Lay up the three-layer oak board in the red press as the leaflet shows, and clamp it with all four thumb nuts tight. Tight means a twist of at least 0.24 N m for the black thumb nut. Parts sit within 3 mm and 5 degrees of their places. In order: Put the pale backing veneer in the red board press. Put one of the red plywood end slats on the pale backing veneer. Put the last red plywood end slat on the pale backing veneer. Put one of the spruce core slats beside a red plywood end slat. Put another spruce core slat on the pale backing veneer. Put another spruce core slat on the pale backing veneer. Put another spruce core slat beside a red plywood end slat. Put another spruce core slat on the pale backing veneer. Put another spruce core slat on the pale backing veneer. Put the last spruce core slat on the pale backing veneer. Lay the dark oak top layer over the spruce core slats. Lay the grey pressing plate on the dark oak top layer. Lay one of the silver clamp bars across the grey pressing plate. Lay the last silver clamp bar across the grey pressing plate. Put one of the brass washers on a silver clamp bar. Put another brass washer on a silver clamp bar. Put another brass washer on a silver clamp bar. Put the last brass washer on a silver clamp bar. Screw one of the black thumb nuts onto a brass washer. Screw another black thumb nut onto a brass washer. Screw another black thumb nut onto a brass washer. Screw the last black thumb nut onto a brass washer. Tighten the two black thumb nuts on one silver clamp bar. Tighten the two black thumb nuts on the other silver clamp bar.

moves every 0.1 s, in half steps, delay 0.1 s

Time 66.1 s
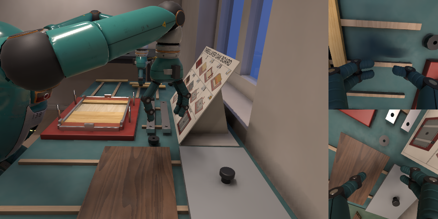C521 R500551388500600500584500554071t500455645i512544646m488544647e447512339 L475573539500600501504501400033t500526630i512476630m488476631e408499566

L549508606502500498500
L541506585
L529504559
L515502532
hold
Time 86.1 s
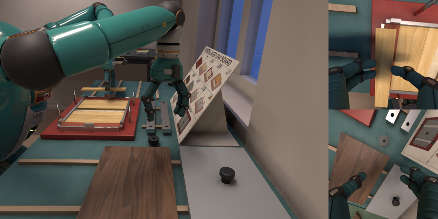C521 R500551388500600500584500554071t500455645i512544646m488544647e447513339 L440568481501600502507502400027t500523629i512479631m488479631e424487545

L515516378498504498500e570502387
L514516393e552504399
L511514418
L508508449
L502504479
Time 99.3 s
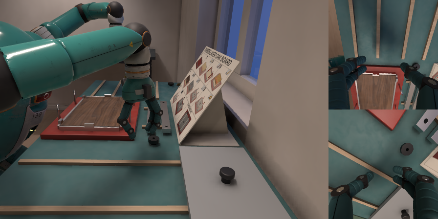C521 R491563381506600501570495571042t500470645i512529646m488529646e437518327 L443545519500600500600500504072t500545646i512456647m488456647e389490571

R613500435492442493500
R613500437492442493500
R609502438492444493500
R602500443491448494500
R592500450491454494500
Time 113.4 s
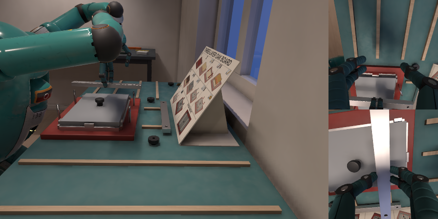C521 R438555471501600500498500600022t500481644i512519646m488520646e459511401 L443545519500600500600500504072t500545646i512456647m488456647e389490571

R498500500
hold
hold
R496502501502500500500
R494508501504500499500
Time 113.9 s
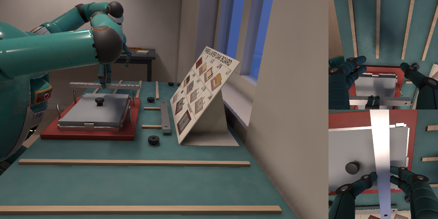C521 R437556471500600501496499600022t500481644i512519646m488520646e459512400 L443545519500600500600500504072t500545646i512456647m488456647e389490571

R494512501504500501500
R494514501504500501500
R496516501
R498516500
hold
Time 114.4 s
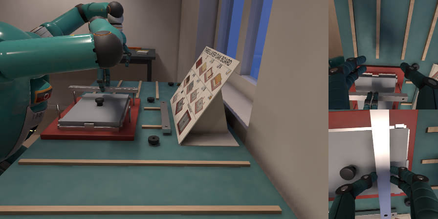C521 R437561472500600504496496600022t500481644i512519646m488520646e460515399 L443545519500600500600500504072t500545646i512456647m488456647e389490571

R500502500
hold
hold
R500502500
R500510500t500523490i500479491m500479492
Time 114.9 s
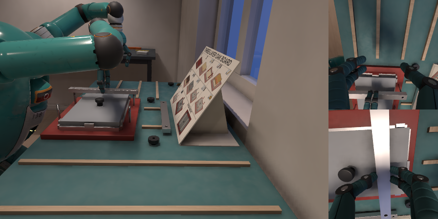C521 R437561472500600504496496600022t500481644i512519646m488520646e460515399 L443545519500600500600500504072t500545646i512456647m488456647e389490571

R500516500
R500520500
R500522500
R500520500
R500510500
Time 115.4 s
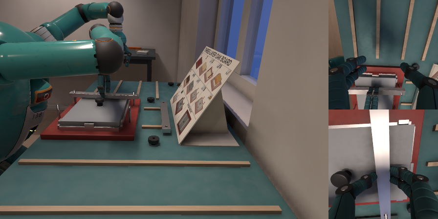C521 R437567472500600504496496600022t500480644i512519646m488519646e460519399 L443545519500600500600500504072t500545646i512456647m488456647e389490571

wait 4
R500500498t500512496i500489497m500490497
Rt500499500i500499500m500499500
R500498500t500499500i500501500m500501500
R500498500t500498500i500502500m500502500
R500498500t500497500i500503500m500503500
R500496500t500497500i500503500m500503500
R500496500i500503500m500503500
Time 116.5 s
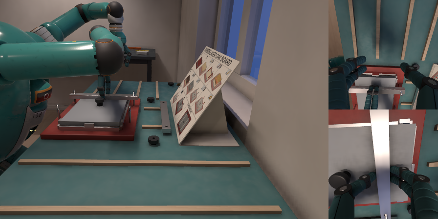C521 R437567472500600504496496600029t500476644i512522646m488522646e460519399 L443545519500600500600500504072t500545646i512456647m488456647e389490571

R500494500500502500500t500498501i500503500m500503500
R502476500t500498501i500503500m500503500
R511460496500508500500t500498501
R546460486500532500500
R584468472498558500500t500499500
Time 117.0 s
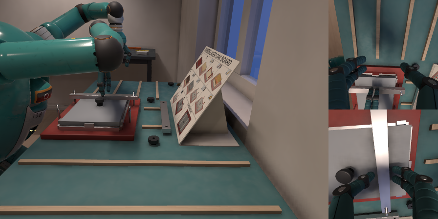C521 R439560471500600504503496600036t500473645i512526647m488526646e460515397 L443545519500600500600500504072t500545646i512456647m488456647e389490571

R603478466498572502500t500499500e503478454
R609488463498578502500
R611496462498578500500
R609502463498576500500
R607510463498576500500
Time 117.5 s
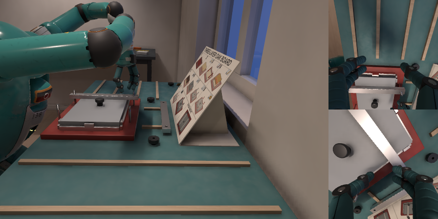C521 R468556462500600502567499575037t500472645i512527647m488527646e461512387 L443545519500600500600500504072t500545646i512456647m488456647e389489571

R607520463498576498500
R603532466500572498500
R593538468500566498500
R574536474497552497500e499510506
R552528483499536496500e502504510
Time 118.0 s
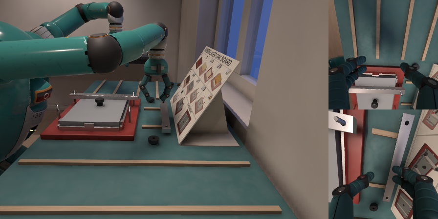C521 R497565452499600500599501512037t500472645i512527647m488527646e461516387 L443545519500600500600500504072t500545646i512456647m488456647e389489571

R525514493500518498500
R506504499
R500498502500500498500
hold
R498502502
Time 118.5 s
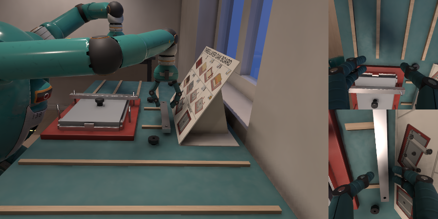C521 R500566451500600500600500503037t500472645i512527647m488527646e461516387 L443545519500600500600500504072t500545646i512456647m488456647e389490571

R498516511
R497530517
R497536515
R500532508502500500500
R499530504
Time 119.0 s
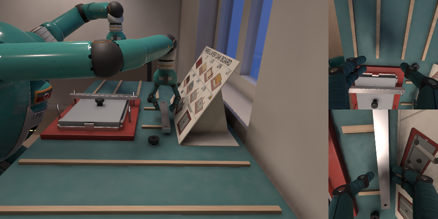C521 R500573454500600500600500504037t500472645i512527647m488527646e461520389 L443545519500600500600500504072t500545646i512456647m488456647e389490571

R498526502
R500516500
hold
hold
hold
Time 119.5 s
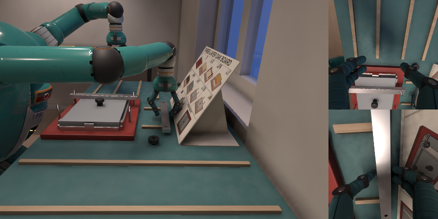C521 R500577454500600500600500504037t500472645i512527647m488527646e461522389 L443545519500600500600500504072t500545646i512456647m488456647e389490571

Rt500508500i500492500m500492500
Rt500503500i500498500m500498500
Rt500512497i500491498m500491498
Rt500505500i500495500m500495500
Ri500501500m500501500
Rt500507497i500494498m500494498
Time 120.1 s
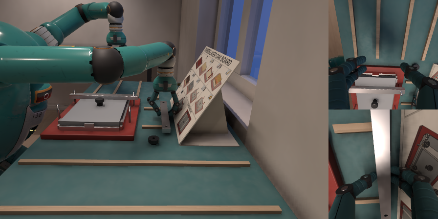C521 R500577454500600500600500504025t500480646i512522647m488522647e461522389 L443545519500600500600500504072t500545646i512456647m488456647e389490571

Rt500518492i500485495m500485495
Rt500526487i500478492m500478492
R500496500t500524488i500479492
R500488500t500526488i500478492m500478492
R498472500m500479492
R496458501
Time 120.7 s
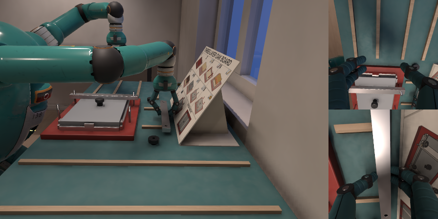C521 R499574454500600501600500504022t500481644i512520646m488520646e461521389 L443545519500600500600500504072t500545646i512456647m488456647e389490571

R483446496
R460440486
R440434476500496500500e495462450
R422432470500490502500e494460444
R409440464500474502500e491468439
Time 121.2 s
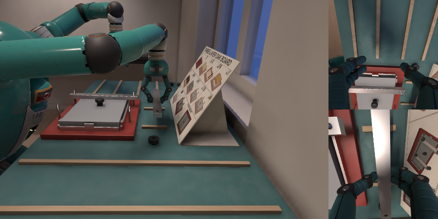C521 R487558449501600501600499508022t500481644i512520646m488520646e460512379 L443545519500600500600500504072t500545646i512456647m488456647e389489571

R398458462498452502500 Le502504500
R396470461498430502500
R393492459497416503500e491502449
R396494461498408502500e490500453
R402504464499404504500e492508463
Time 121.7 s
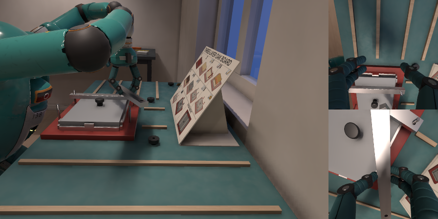C521 R459552438501600500574499567022t500481644i512520646m488520646e458510365 L443545519500600500600500504072t500545646i512456647m488456647e389490571

R411506468499404504500e494510471
R420508472498406502500
R436510477498418502500
R455508483498436502500
R473504489500460502500
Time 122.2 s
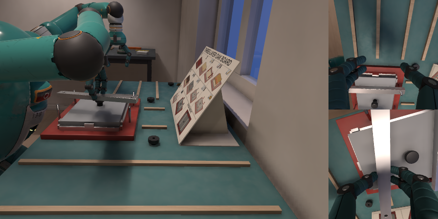C521 R440555430501600500504500600022t500481644i512520646m488520646e457514359 L443545519500600500600500504072t500545646i512456647m488456647e389489571

R489502496500484502500
hold
hold
R500506498
R502514498500500502500
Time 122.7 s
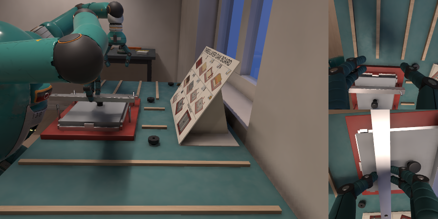C521 R438556429500600500496500600022t500481644i512520646m488520646e457515359 L443545519500600500600500504072t500545646i512456647m488456647e389489571

R502516498
R502514500502500500500
R500514500
R500514498
R500508500
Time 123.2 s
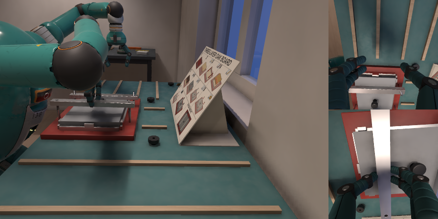C521 R439561429500600501496499600022t500481644i512520646m488520646e457518357 L443545519500600500600500504072t500545646i512456647m488456647e389489571

hold
hold
hold
R500504500
R500510498
R500516498
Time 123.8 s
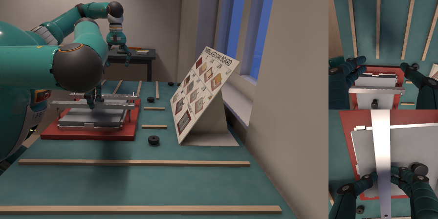C521 R439562429500600501496499600022t500481644i512520646m488520646e457519357 L443545519500600500600500504072t500545646i512456647m488456647e389489571

R500520500
R500522500
R500520500
R500510500
hold
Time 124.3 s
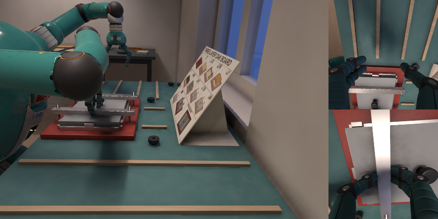C521 R439567429500600501496499600022t500482644i512520646m488520646e457522357 L443545519500600500600500504072t500545646i512456647m488456647e389489571

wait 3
R500500500t500513495i500488496m500489496
Rt500499500i500499500m500499500
R500498500t500499500i500501500m500501500
Rt500498500i500503500m500503500
R500496500t500497500i500504500m500504500
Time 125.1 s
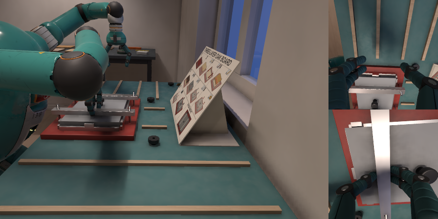C521 R439567429500600501496499600027t500479645i512522647m488522646e457522357 L443545519500600500600500504072t500545646i512456647m488456647e389489571

hold
R500496500t500497500
R500494500t500497500
R500478500i500501500
R500460500t500498500
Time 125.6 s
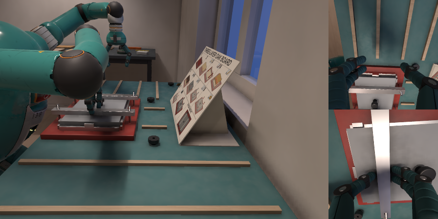C521 R439564429500600501496499600034t500474645i512525647m488525646e457521357 L443545519500600500600500504072t500545646i512456647m488456647e389489571

R500450500
R500452500m500501500
R500470500
hold
hold
